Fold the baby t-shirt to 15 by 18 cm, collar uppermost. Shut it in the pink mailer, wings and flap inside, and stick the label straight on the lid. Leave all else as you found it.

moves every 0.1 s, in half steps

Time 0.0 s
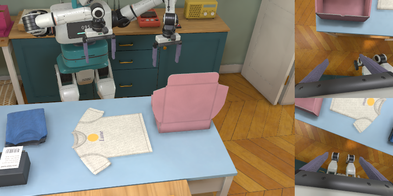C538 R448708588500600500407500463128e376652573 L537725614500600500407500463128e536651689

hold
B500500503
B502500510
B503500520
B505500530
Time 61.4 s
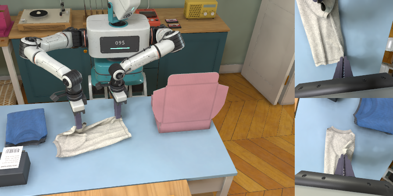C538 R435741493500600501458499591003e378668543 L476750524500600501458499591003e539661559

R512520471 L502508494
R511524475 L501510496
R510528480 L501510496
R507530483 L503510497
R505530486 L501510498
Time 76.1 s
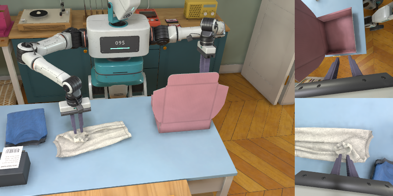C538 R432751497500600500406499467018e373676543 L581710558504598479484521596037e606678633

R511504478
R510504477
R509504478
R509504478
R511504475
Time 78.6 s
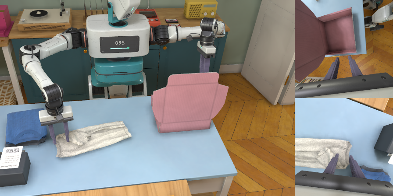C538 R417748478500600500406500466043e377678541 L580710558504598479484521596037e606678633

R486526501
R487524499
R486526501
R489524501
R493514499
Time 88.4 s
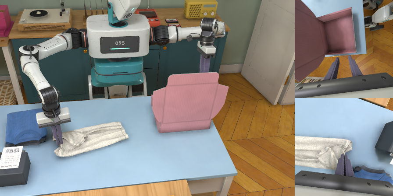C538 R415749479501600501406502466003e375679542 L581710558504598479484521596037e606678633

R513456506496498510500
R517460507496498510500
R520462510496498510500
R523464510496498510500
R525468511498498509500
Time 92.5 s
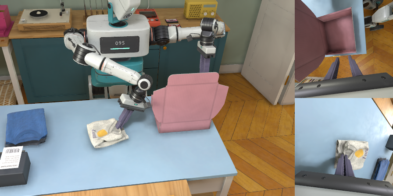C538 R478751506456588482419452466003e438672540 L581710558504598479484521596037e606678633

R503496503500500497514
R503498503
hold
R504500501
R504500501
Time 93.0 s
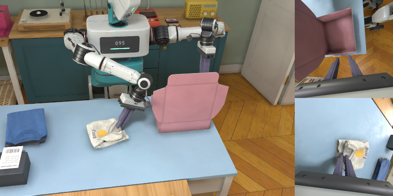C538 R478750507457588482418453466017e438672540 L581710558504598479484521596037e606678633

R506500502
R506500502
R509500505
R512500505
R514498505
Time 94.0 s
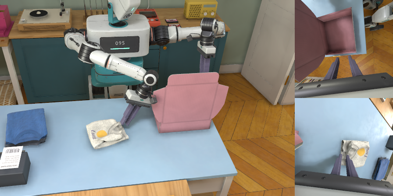C538 R485746510457588482418453466017e443671543 L581710558504598479484521596037e606678633

R504470501
hold
hold
hold
R481480488505500491508
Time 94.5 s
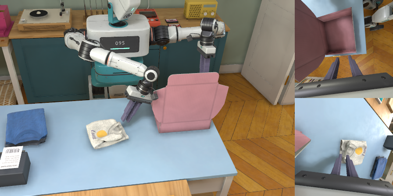C538 R485742510457589482418454466017e444669544 L581710558504598479484521596037e606678633

R462460477509500481515
R453450472509500478500
R454454473510500480520
R452468473509500481500
R444484472509500481505
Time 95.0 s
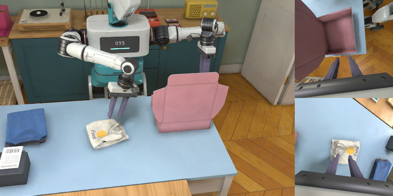C538 R472731502476596490411474463042e422662539 L581710558504598479484521596037e606679633

R444492472509500481500
R444494472509500481505
R444494472509500481500e428502500
R443492474509500484505
R444490472507500483500
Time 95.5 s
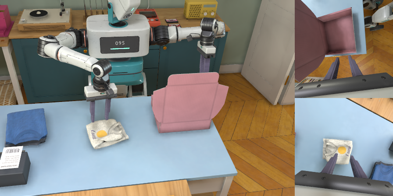C538 R457728495493600498408493461052e400663538 L581710558504598479484521596037e606679633

R447492475507500483500
R466496484505500488500
hold
hold
hold
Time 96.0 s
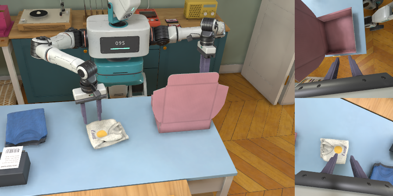C538 R451728492501600500408501461052e392665539 L581710558504598479484521596037e606679633

R496522502501502498497
R490546505502502494493
R488558505504500493500
R490556505504500493492
R492556506504500493500
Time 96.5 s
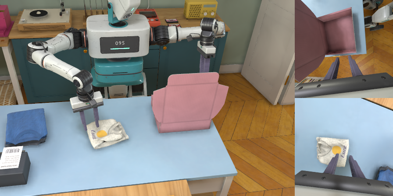C538 R449740493506600503408507462043e387671538 L581710558504598479484521596037e606678633

R490554505502500491500
R492544503
R497530500
R502524501
R500524500
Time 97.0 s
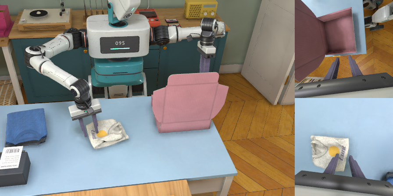C538 R448750494509600504408510462043e383677539 L581710558504598479484521596037e606678633

R500524500
R500522500
R500514500
hold
hold
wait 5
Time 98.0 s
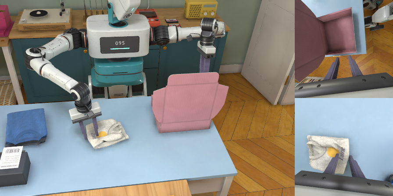C538 R448754494509600504408510462043e383679538 L581710558504598479484521596037e606678633

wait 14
R500502500
R500504500
R500508500
R502508501
R502508501
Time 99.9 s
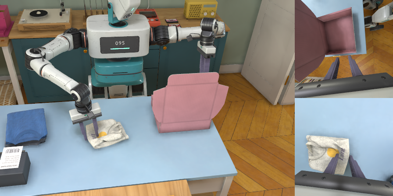C538 R448755494509600504408510462043e383680538 L581710558504598479484521596037e606678633

R500508500
R500508500500500500490
hold
R500506500
hold
R500508500
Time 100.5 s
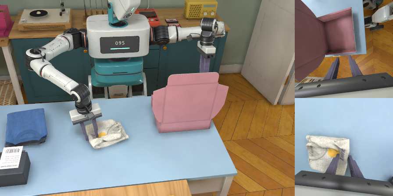C538 R448756494510599504408510462033e383680538 L581710558504598479484521596037e606678633

hold
R497508500502500501492
hold
hold
hold
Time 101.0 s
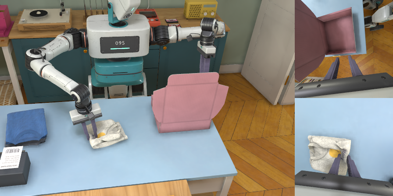C538 R448756494510599504408511462026e383680538 L581710559504598479484521596037e606678633

R496510499500502503490
R496510499500502503490
hold
hold
R496510499499500502493
hold
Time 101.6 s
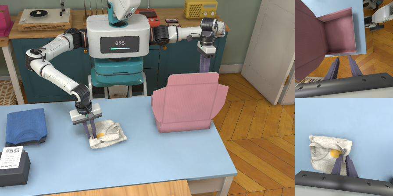C538 R448756494510599504408511462016e383680538 L581710559504598479484521596037e606679633

R496510499500500503493
hold
R496508499
hold
R496510499499500502495
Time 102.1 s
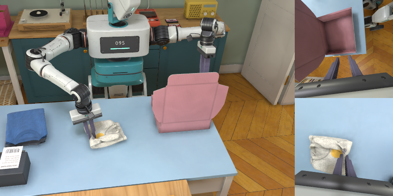C538 R448756494510599504408511462010e383680538 L581710559504598479484521596037e606679633

R496510499499500502495
hold
R497508500
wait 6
R500496500504500495500
R502490501508500488500
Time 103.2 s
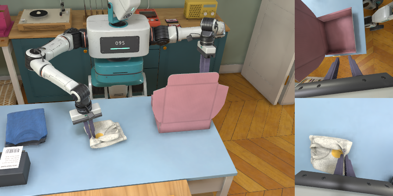C538 R448755494511599505408512462006e383680538 L581710558504598479484521596037e606678633

R502486501507500483500
R504480501507500483500
R504478501507500483490
R507478501507500483500
R512476505507500483500
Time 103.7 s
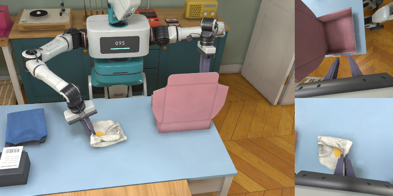C538 R449750495527596512412529464006e378683540 L581710558504598479484521596037e606678633

R517472507507502483500
R519470509509502481500
R520470507507502480500
R520472510507504480500
R520472510509504481500
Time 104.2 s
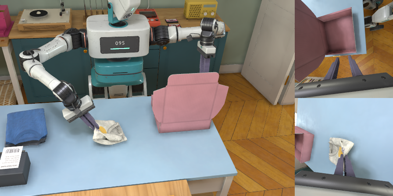C538 R454742497543588517417547468005e375684541 L581710558504598479484521596037e606678633

R522470509509502481500
R520470507507502480500
R519470509507504480500
R517472507507504483500
R512482505505502488500
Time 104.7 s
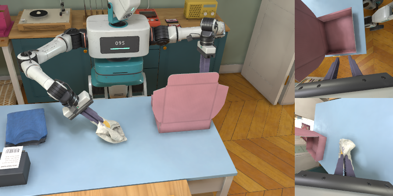C538 R460734499559578521426562474005e373687542 L580710558504598479484521596037e606678633

hold
hold
hold
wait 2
R500494500e501488498 L500494500e500494500
R500482500e501476498 L500482500e500484500
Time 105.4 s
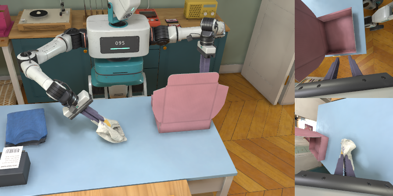C538 R460733499560577522427564475005e372686543 L581710558504598479484521596037e606678633

R500470500e500466500 L500470500e500470500
R500460500e500460500 L500460500e500460500
R500448500e501456498 L500450500e500454497
R500446500e501454498 L500448500e500454497
R500454500e501456498 L500454500e500456500
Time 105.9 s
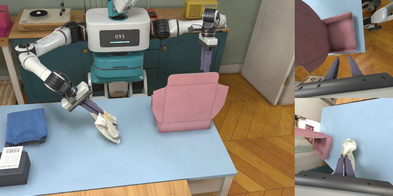C538 R460721499560577522427564475005e372675543 L581698558504598479484521596037e605667633

R500460500e500460500 L500460500e500458500
R500462500e500460500 L500460500e500458500
R500460500e500460500 L500460500e500460500
R500460500e500460500 L500460500e500460500
R500460500e500460500 L500462500e500460500
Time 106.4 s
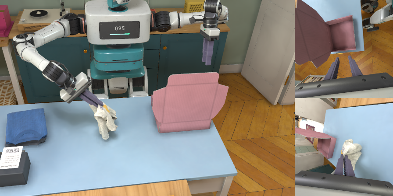C538 R460710499560577522427564475005e372664542 L581686558504598479484521596037e605656633

R500460500e500460500 L500460500e500460500
R500462500e500462500 L500462500e502462501
R500458500e500460500 L500458500e500458500
R500458500e500460500 L500460500e500458503
R500466500e500462500 L500466500e500462503
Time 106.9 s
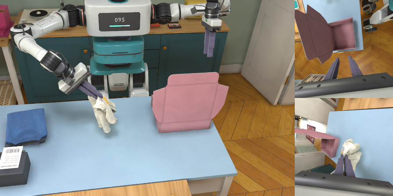C538 R460699499560577522427564475005e372652542 L581675558504598479484521596037e605645633

R500480500e500470500 L500478500e502472504
Re501486498
Re500498500 Le500500500
hold
R500496500
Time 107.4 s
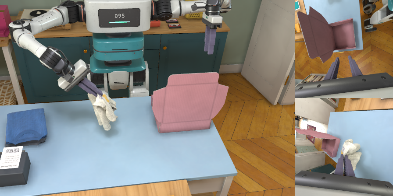C538 R460696499560577522427564475005e372649542 L581673558504598479484521596037e606641633

L499500502
hold
hold
hold
hold
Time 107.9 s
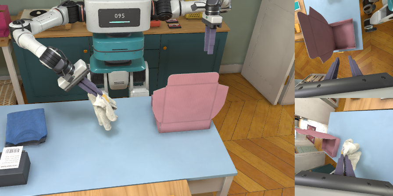C538 R460696499560577522427564475005e372649543 L581673558504598479484521596037e606641633

hold
hold
hold
hold
hold
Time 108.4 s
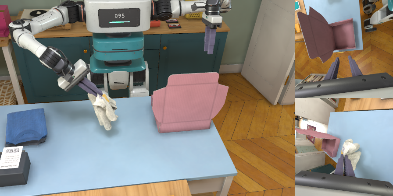C538 R460696499560577522427564475005e372649543 L581673558504598479484521596037e606641633

hold
hold
hold
hold
hold
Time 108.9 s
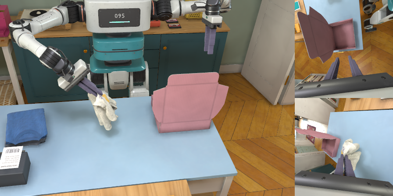C538 R460696499560577522427564475005e372649542 L581673558504598479484521596037e606641633

hold
hold
hold
hold
hold
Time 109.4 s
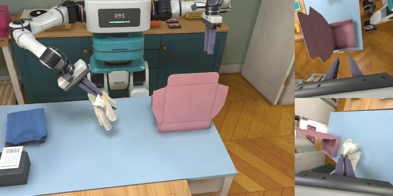C538 R460696499560577522427564475005e372649542 L581673558504598479484521596037e606641633

R511500509498500506500
R521502519495502514500
R527502524494504519500
R526502522495504517500
R525502520495504517500
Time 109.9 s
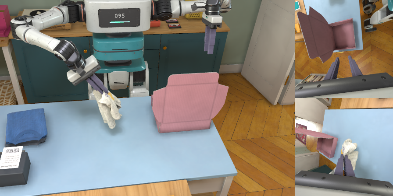C538 R466697504549585517419552475005e375644541 L581673558504598479484521596037e606641633

R525502520495504517500
R526500522495502517500
R526502522495502517500
R524502521495504517500
R526502522495504517500
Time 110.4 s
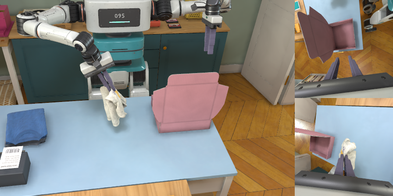C538 R473697510535593512410537475005e383638539 L581673558504598479484521596037e606641633

R526500522495504517500
R524500521495504517500
R524500521495504517500
R524500521494504519500
R526500522494502519500
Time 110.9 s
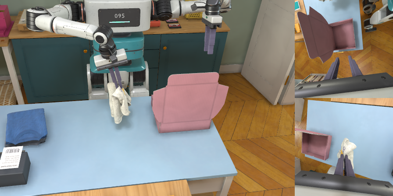C538 R480697516519598506405520477005e395631537 L580673558504598479484521596037e606641633

R526500522495502517500
R524500521495504517500
R524500521495504517500
R524500521495504517500
R523500523495504517500
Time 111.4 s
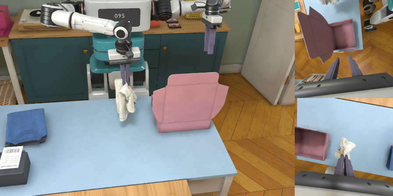C538 R487698522502600502402503480005e410626537 L581673558504598479484521596037e606641633

R524498521495504517500
R524498521494502519500e565480514
R526500522494502519500
R524500521494504516500
R512500513
